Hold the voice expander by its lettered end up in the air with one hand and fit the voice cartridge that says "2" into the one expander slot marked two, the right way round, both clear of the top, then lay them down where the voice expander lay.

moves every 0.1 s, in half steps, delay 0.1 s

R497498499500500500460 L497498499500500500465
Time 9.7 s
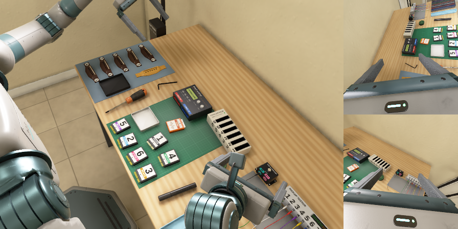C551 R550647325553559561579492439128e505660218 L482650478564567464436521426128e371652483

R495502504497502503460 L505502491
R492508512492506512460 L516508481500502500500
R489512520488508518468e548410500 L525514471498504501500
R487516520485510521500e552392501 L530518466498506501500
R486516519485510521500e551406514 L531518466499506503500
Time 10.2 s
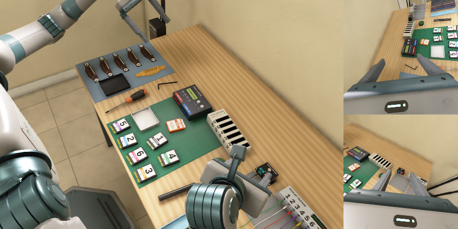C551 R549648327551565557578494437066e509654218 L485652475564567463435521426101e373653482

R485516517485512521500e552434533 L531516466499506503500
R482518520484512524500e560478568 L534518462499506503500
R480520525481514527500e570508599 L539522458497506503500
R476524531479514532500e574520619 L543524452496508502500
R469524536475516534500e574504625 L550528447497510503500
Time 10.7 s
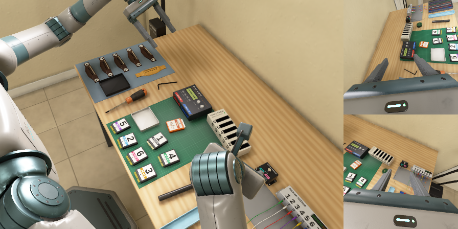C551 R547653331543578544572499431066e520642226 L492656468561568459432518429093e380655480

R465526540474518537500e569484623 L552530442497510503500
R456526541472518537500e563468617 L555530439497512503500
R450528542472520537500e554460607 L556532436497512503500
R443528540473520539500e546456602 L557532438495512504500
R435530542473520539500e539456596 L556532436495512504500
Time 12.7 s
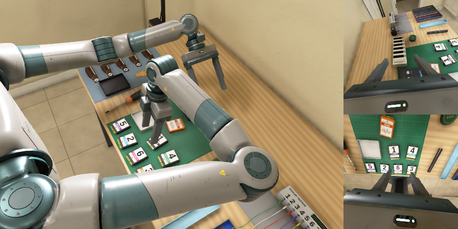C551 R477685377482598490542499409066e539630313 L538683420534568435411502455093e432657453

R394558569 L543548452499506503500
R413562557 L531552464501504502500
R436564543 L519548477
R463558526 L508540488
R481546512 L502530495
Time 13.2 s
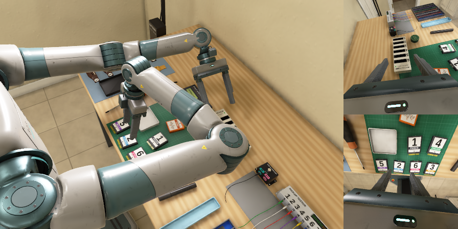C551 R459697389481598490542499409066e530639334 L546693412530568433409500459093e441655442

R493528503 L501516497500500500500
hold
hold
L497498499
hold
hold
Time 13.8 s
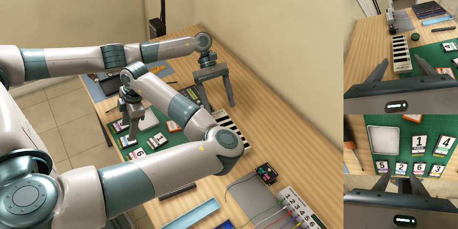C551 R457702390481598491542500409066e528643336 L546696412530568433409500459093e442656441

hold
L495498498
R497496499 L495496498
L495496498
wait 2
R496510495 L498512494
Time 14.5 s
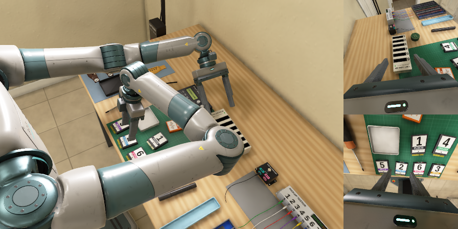C551 R457702390481598491542500409066e528643336 L546696412530568433409500459093e442656441

R495524493 L500530489
R493544492 L502554484
R493556494 L505570481
R493556494 L506570483
R494548496 L505560485
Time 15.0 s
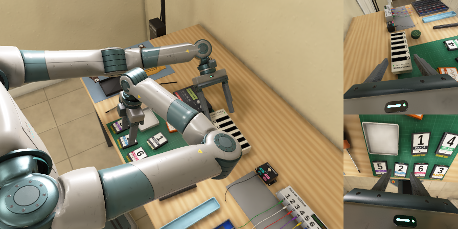C551 R456708389481598491542499409066e527647335 L547704410530568433409500459093e442659439

R494534496 L502544488
R497524497 L501528491
R497512499 L498516494
hold
hold
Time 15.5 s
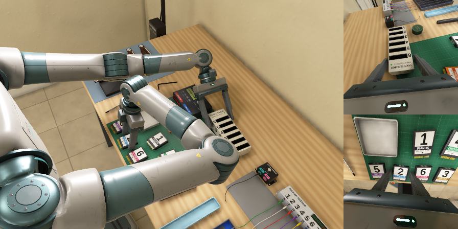C551 R456715389481598491542500409066e526651334 L547712408530568433409500459093e444661435

hold
hold
R497498499500500500460 L497496499500500500460
R497498499500500500460 L497496499500500500460
R499498498500500500490 L497496499500500500460
R499498498502500499490 L497496499500500500490
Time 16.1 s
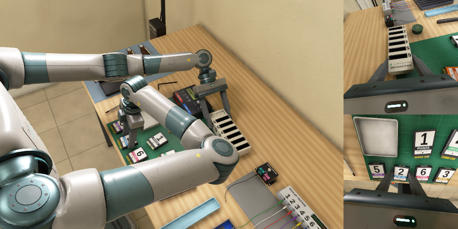C551 R456715389481598491542500409054e526652334 L547713408530568433409500459074e444661435

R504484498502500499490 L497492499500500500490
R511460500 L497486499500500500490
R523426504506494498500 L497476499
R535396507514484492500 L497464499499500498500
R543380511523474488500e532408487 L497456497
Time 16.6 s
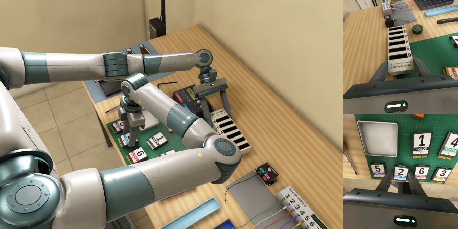C551 R458710389481598492542501409054e527649333 L547712408530569434409499459075e444661435

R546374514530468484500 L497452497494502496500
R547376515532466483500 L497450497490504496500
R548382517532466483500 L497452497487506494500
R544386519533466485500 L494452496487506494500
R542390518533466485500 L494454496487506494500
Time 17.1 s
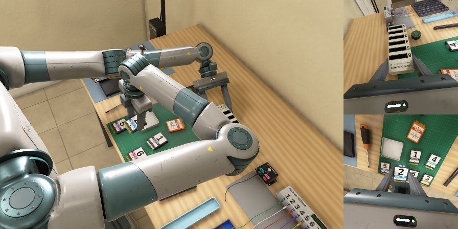C551 R467686392491599508560512421054e533630329 L547704408530566431408500460075e444659437

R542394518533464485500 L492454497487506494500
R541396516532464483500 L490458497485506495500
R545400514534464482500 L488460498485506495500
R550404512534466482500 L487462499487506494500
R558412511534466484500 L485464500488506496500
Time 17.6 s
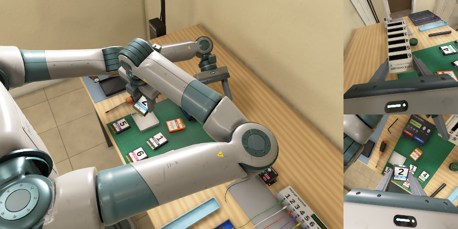C551 R476665396497596529579520442054e538618320 L547696407528559424407499464075e444657438

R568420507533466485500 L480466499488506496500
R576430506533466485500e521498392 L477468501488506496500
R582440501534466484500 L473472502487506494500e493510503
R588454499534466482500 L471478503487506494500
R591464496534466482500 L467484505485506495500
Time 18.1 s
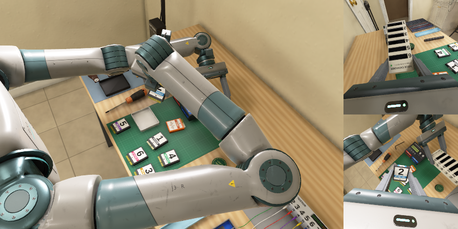C551 R490650397498587549592521467054e542615302 L543690408527552419405499468075e443657440

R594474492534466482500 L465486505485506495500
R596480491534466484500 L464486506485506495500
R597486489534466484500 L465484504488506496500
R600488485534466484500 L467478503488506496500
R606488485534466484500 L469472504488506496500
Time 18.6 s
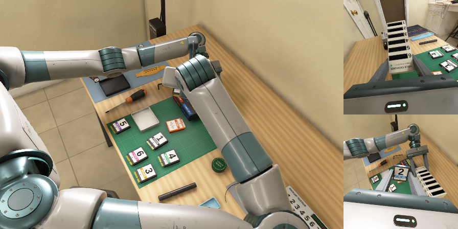C551 R508645396493574567599515494054e542623277 L537688409525544414404499472075e439661441

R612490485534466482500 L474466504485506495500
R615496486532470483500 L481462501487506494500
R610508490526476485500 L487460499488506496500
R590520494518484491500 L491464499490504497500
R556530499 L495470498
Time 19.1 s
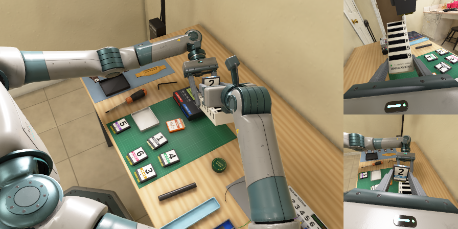C551 R531644393483559579598503519054e538632260 L533682409522537410403500476075e437662443

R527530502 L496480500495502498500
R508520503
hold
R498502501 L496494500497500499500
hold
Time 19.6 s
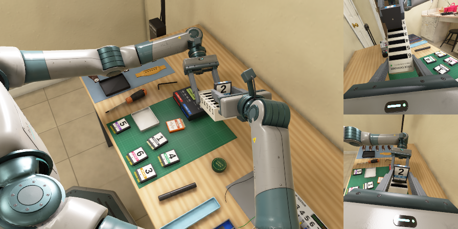C551 R538649393481556581597500522054e537636259 L533679409521535409403500478075e438661443

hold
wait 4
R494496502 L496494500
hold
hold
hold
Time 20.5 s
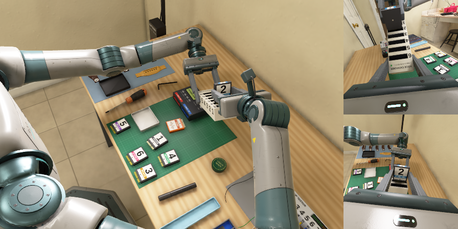C551 R538649393481556581597500522054e537636259 L533679409521534408403500478075e438661443

hold
R495488504497500499500
R493482509492500497500e511478526
R493480514485500495500
R492486516480500493500
R493492514481500495500
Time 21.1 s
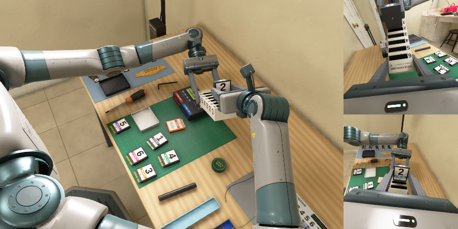C551 R538648394482559579597500522054e539633261 L533679409521534408403500478075e438661443

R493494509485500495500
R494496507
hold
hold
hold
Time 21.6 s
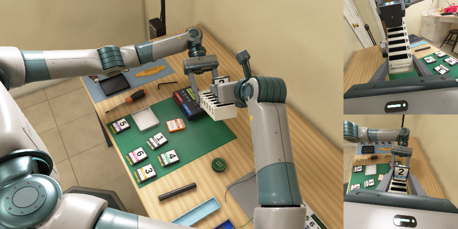C551 R537647396484567573597499522054e540629267 L533679409521534408403500478075e438661443

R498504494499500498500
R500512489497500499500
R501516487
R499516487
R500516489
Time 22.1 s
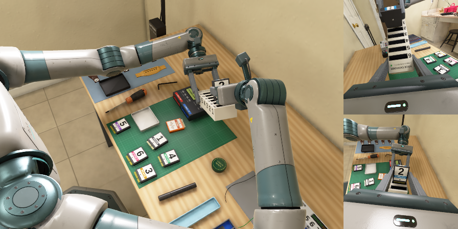C551 R538649395484567572597499523054e540630266 L533679409521534408403500478075e438661443

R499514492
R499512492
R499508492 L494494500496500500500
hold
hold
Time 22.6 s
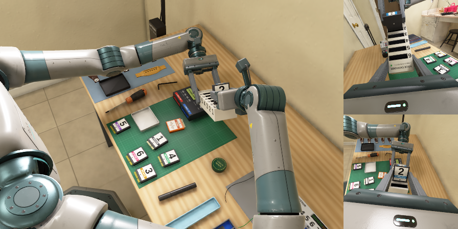C551 R538652394484567572597499522054e540631264 L533679409521535409403500478075e438661443

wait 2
R495488504504500500500
R496478510512500502500
R493472514519500503500
R493472514524500505500
R493480509522500506500
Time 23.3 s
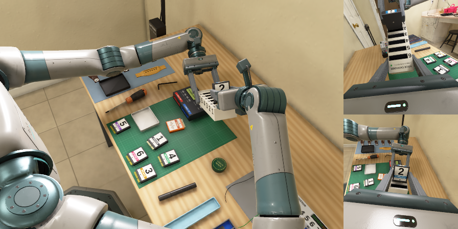C551 R538650395483564575597499522054e539632263 L533679409521534408403500478075e438661443

R496484506517500504500
R499490503512500502500
hold
R496498500
hold
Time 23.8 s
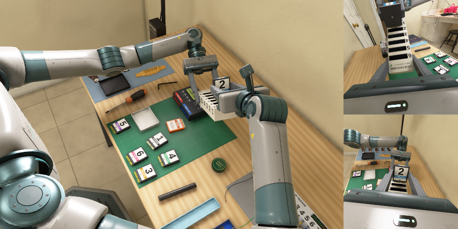C551 R538647396482555582597499522054e538635260 L533679409521534408403500478075e438661443

hold
hold
R497504497
R498512494
R499518492
R498518490
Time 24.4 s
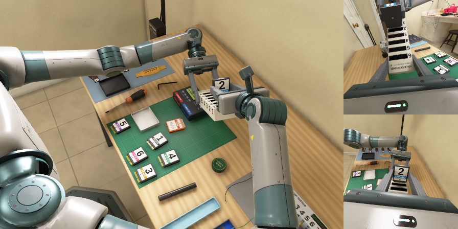C551 R537648395482554582597499522054e538636260 L533679409521534408403500478075e438661443

R498516490498500501500
R499512492
R500510494
R498508494
hold
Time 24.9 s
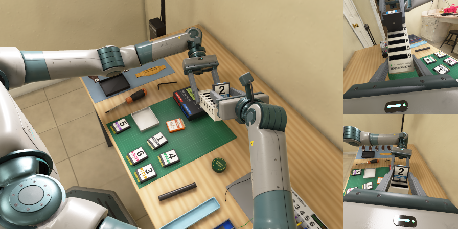C551 R538651394481555582597500522054e537637258 L533679409521534408403500478075e438661443

hold
hold
hold
R498498501500500500540
R497498499500500500540
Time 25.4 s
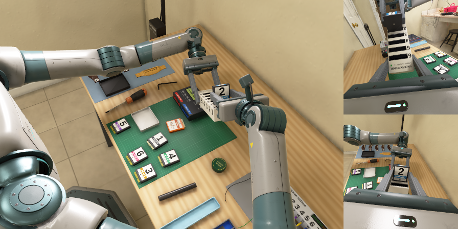C551 R538652393482555582598500522056e537637257 L533679409521535409403500478075e438661443

R498498501500500500540
R496496500500500500534
hold
hold
R500490485502504504500
R508476460502508514500
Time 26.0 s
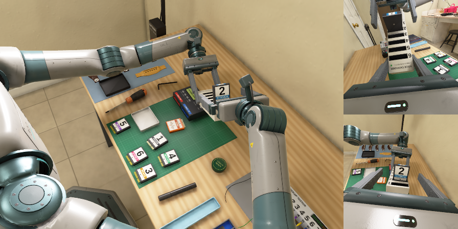C551 R538652393481555582598500522128e537637257 L533679409521534408403500478075e438661443

R512474435503514524500
R515484420504516531500
R513498430500528548500
R508502456489544574500
R501500480480560601500e494482479
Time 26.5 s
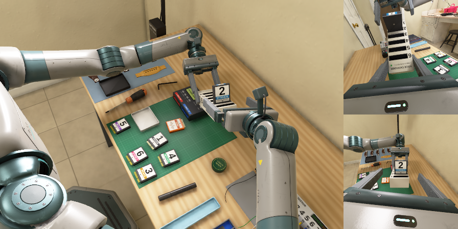C551 R540650382481550584598516513128e533636245 L533679409521534408403500478075e438661443

R498500494474568616500e501476491
R496498500472572623500
R497496499471572626500
R496502510474564612500
R490514530482548583500
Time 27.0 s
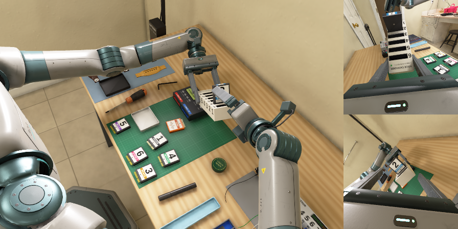C551 R541650380481549585556577468128e532632241 L533679409521534408403500478075e438661443

R484528552489530552500
R480536567492518529500
R480536568495510515500
R484532561
R488522544
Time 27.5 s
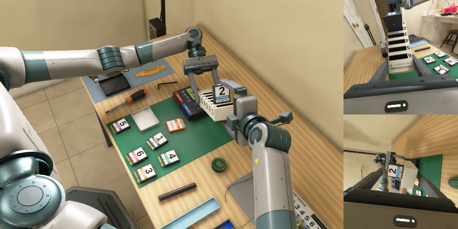C551 R539655389480549585512587452128e535633249 L533679409521534408403500478075e438661443

R491512525
hold
hold
hold
hold
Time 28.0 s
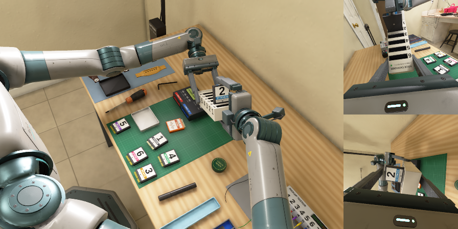C551 R538659394481549585511587452128e536635254 L533679409521534408403500478075e438661443

R498506496500500500460
R499514492500500500460
R499514492500500500460
R498508494500500500460
R497502499500500500460
R496500500500500500460
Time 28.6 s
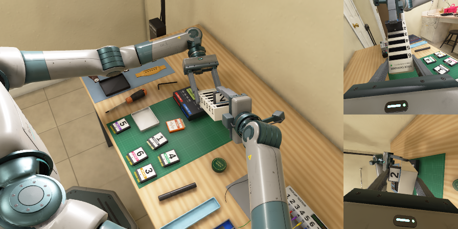C551 R538661393481549585511587452080e536636253 L533679409521534408403500477075e438661443

R496498500500500500460
R496498500499500498460
hold
R496498502
hold
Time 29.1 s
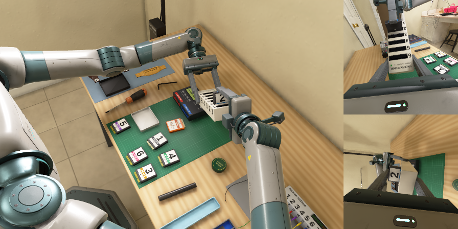C551 R538661393481549585511587452080e535636252 L533679409521534408403500478075e438661443

hold
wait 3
R496498502500500500526
hold
hold
hold
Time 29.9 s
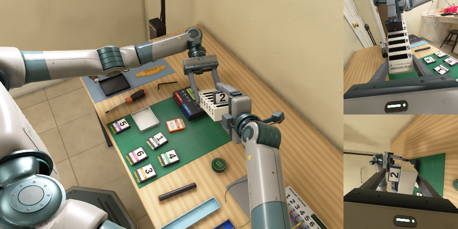C551 R538661393481549585511587452106e535636252 L533679409521534408403500478075e438661443

R500488485 L498500505
R508472456 L503510514
R515454425 L512518514502498499500
R519444404 L526522507507496501500
R520442399 L540526492517492506500
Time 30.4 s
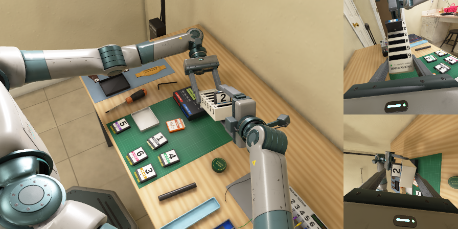C551 R540657386481549585511587452106e534635248 L534681411521534409403500477075e439659442

R517446404 L549532482527488508500
R514456419500498500500 L550540480535486512500
R510466435 L543550485539484512500
R508478456 L532558489542484513500
R503488475 L522564495542484513500
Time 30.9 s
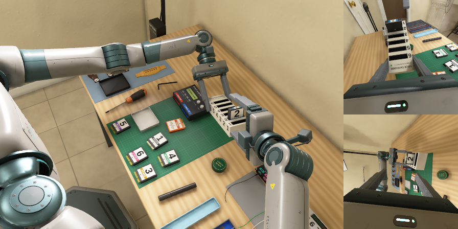C551 R543648369481549585511587452106e528629233 L544690408525555420405498469075e445654439

L513572501539484512500
R497496497 L506578504535486512500
L500578504527488508500
L497572503
L496558502
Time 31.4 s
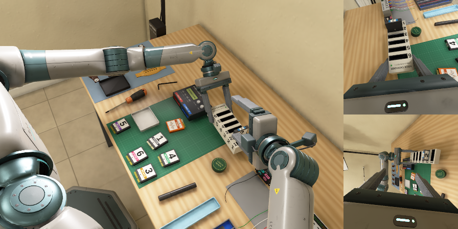C551 R544647367481549585511587452106e527628231 L547706408526576441409499459075e445656438

L496542500
L497524499
hold
hold
hold
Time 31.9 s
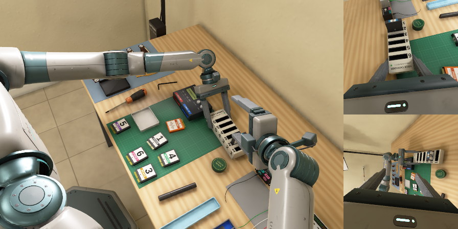C551 R544647367481549585511587452106e527628231 L547713408526577442409500459075e445659436

L496498500502500499521
hold
hold
L496500500500500500500
L496496502
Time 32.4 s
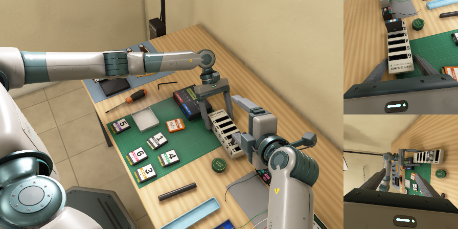C551 R544647367481549585511587452106e527628231 L547713408526578443409500459096e444659436

L495476504
L493450509
L489416520e499472520
L483394528
L480384532
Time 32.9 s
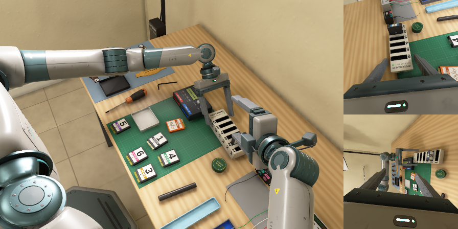C551 R544647367481549585511587452106e527628231 L546705410526578443409500458096e444657438

L481390534
L482404531
L485424526
L488448518
hold
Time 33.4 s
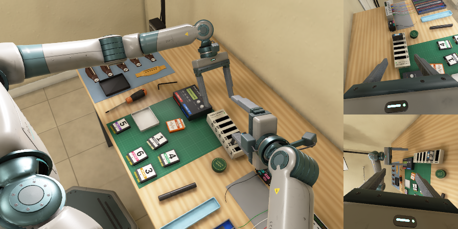C551 R544647367481549585511587452106e527628231 L543686416526578443409500458096e442650445

hold
R497498499
hold
hold
hold
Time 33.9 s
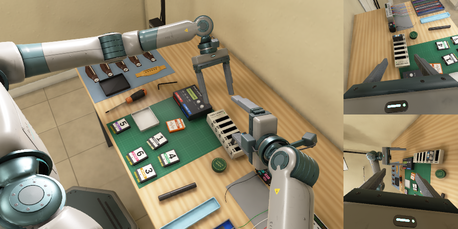C551 R544647367481549585511587452106e527628231 L543684417526577442409500459096e442648446

hold
hold
hold
hold
hold
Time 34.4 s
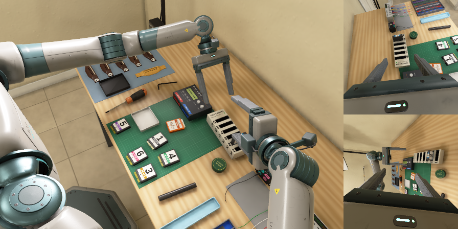C551 R544647367481549585511587452106e527628231 L543684417526577442409500459096e442648446

done
